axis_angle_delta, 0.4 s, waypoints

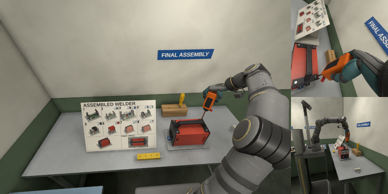R 474 -219 303, 1 -3 -100, 76 65 -1, 36, tips 13 17 104, 17 65 105, 4 66 106. Base. Camera 23 153 716, 77 -5 -64, -7 -100 0

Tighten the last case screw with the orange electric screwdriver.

position: 0.2 0.0 0.0; rotation: -0.45 0.14 0.88 0.5; gripper: 2.0; thumb: 0.6 2.9 -1.0; index: 0.0 -1.6 -0.2; middle: -0.1 -1.6 -0.5
base: 0.0 0.0 0.0
